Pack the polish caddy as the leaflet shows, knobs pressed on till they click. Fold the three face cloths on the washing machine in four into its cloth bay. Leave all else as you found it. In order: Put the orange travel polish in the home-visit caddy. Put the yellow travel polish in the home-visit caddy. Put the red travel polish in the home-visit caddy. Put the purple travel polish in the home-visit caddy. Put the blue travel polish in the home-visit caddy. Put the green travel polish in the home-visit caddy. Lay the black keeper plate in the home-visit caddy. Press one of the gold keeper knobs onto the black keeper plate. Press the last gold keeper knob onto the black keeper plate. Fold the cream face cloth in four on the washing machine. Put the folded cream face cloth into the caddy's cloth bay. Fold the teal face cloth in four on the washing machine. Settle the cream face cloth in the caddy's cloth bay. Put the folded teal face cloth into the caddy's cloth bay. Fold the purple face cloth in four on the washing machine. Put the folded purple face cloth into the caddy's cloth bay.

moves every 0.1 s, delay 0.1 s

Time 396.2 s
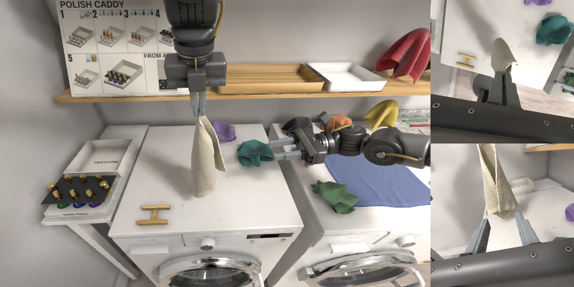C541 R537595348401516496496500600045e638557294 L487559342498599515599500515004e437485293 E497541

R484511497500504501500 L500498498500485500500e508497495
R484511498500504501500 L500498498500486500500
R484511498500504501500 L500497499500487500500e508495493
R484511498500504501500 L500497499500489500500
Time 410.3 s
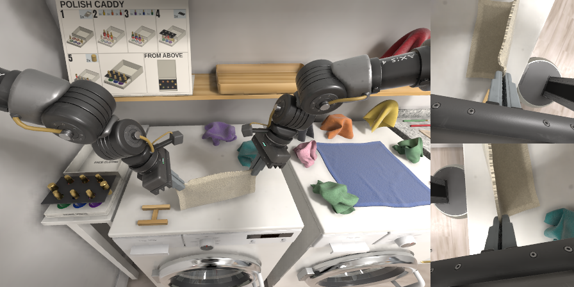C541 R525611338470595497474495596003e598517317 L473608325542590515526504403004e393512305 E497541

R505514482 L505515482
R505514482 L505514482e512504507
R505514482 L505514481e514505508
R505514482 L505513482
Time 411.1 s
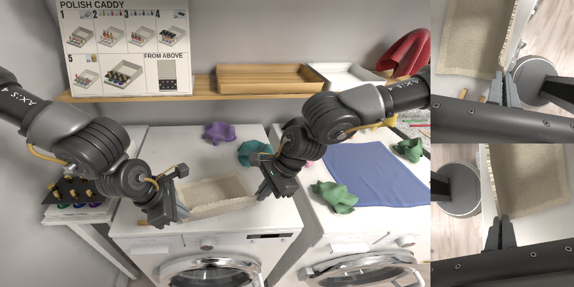C541 R529622325470595497474495596003e603523317 L477619311542590515526504403004e400518311 E497541

hold
hold
R498500507498500499500 L498500506498500500500
R496501513495500498500 L496500512496500499500
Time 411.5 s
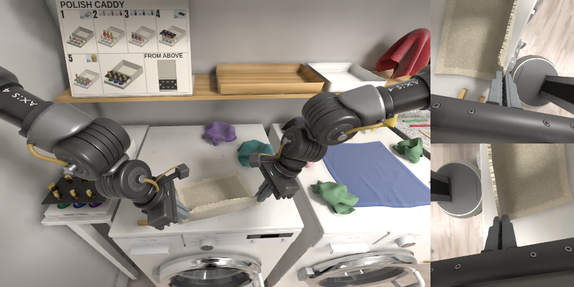C541 R529622324470595496474495596003e603523317 L477620311542590515526504403004e400518311 E497541

R494502517493500498500 L494501517494500498500e478514497
R493502517493500498500 L493502518493500498500e477519498
R494502517493500498500 L493503517493500498500e481518498
R495503517493500498500 L494503517493500498500
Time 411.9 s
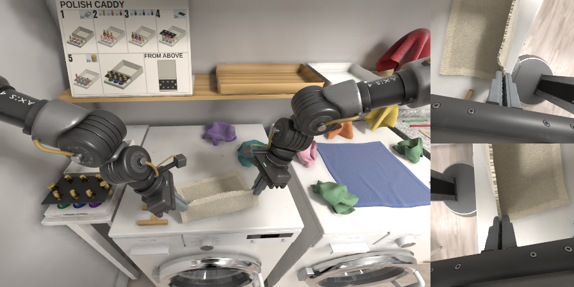C541 R527622331473595488474505596003e598524319 L475620317544590508526495404004e394522310 E497541

R495503517493500498500 L495503517493501498500
R494503517493500498500 L494503518492500498500
R493504517493500498500 L493505518492500498500
R493506518492500498500 L492506519492500498500
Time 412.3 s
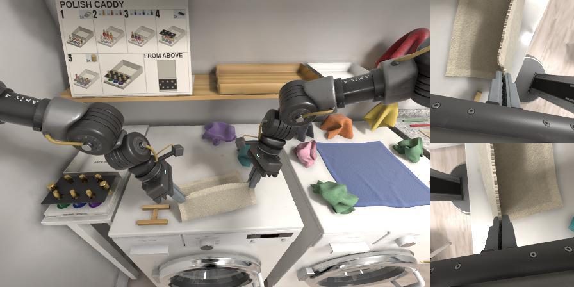C541 R524623338475594479474515596003e591526323 L472621324546589498526485405004e389527310 E497541

R494507519491500498500 L492507519491500498500
R495509520491500497500 L493508519491500498500
R494509518492500498500e473515510 L494508518492500498500
R494509516493500498500e474516509 L494509516493500498500
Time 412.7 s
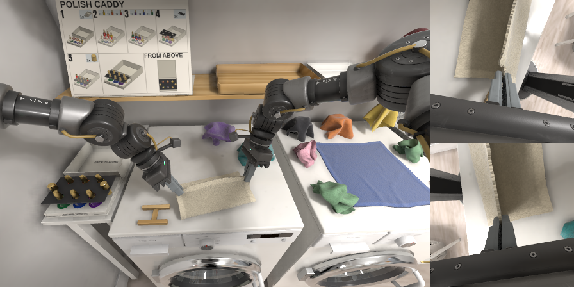C541 R522626345478592468475527593003e580530327 L469624332549587488525473407004e388531311 E497541

R495508514495500498500e477514507 L494508514495500498500
R496508512496500498500 L495508512495500499500
R496508511496500499500 L496508511496500499500
R496509510496500499500 L496508511496500499500
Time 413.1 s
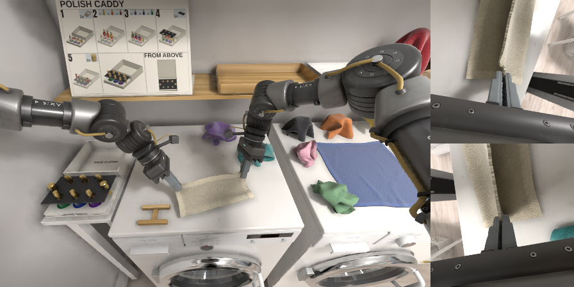C541 R520630351480590461476534591003e571535330 L467627338550584481524465409004e389536313 E497541

R497509511496500499500 L496509511497500499500
R497509510497500499500 L496508510497500500500
R497508508497500499500 L497509508497500500500e503511504
R497508507 L497508507497500500500e503514504
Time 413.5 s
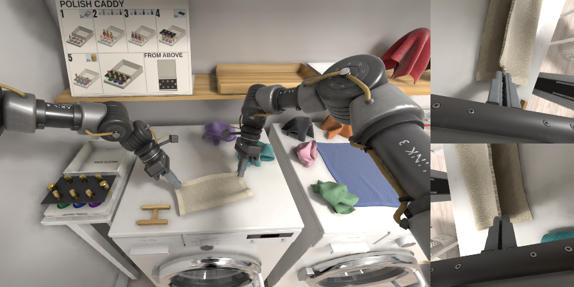C541 R518633355481588457476539589003e562540331 L466631342551583478524461411004e391539314 E497541

R498509506 L498508506
R498508505499500500500 L498508505
L499506503
R500502500
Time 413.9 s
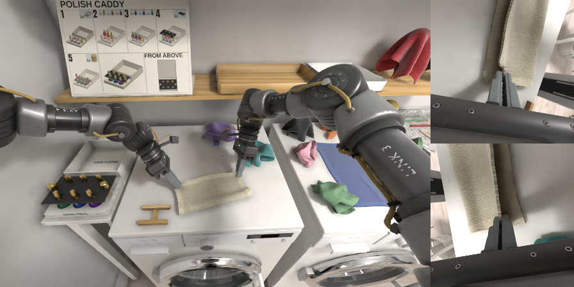C541 R517636357481587455477541588003e557544332 L465634344551582476524459412004e393544316 E497541

hold
L500499499
L500499499499500499500
hold
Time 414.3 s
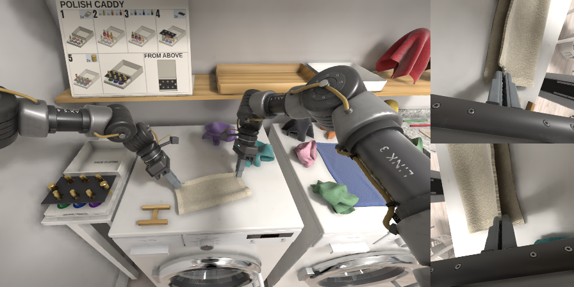C541 R517637357481587455477541588003e556545332 L465635344551582476524460412004e393544316 E497541

hold
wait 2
R500500500500500500517 L500500500500500500516
hold
hold
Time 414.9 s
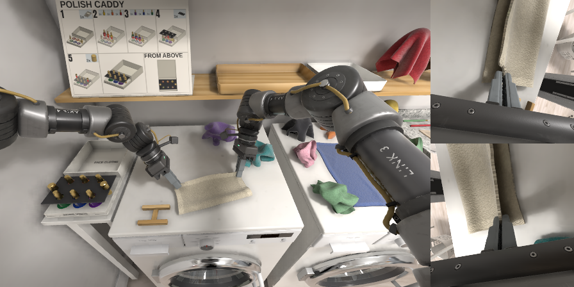C541 R517637357481587455477540588003e556545332 L465635344552582476524459412004e392544316 E497541

hold
hold
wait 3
R502498501 L498499500
R505496504 L494497501
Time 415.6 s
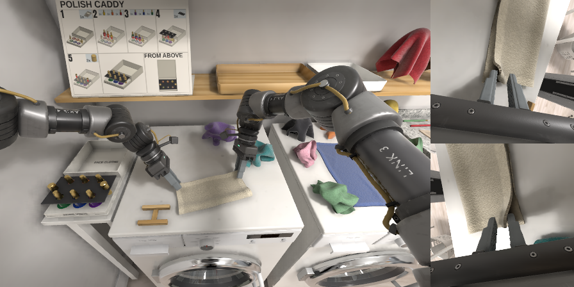C541 R517637357481587455477541588020e556545332 L465635344552582475523459412020e392544316 E497541

R507494506 L491494502
R507492505 L491492502
R507490504501500500500 L492489500501500501500
R508486504503500500500 L492486499503500501500
